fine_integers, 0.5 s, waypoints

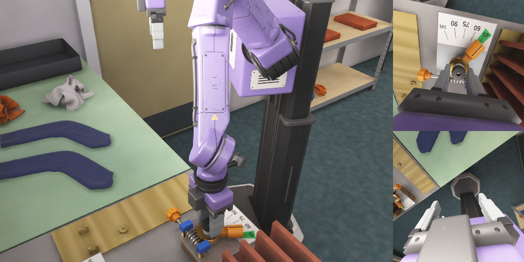R 352 70 364, 0 0 -100, 0 -100 0, 94. L 293 532 106, 0 0 -100, -39 92 0, 38. Base. Camera 419 1063 749, -15 -80 -58, -98 18 0
35240,6957,36359,31412,0,-6,9400,29288,53221,10645,6220,-30787,-15,3797,0,0,0

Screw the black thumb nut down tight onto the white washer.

35222,6980,36367,31416,0,-4,9400,29284,53226,10624,22569,-21880,33,3849,-1,-1,2
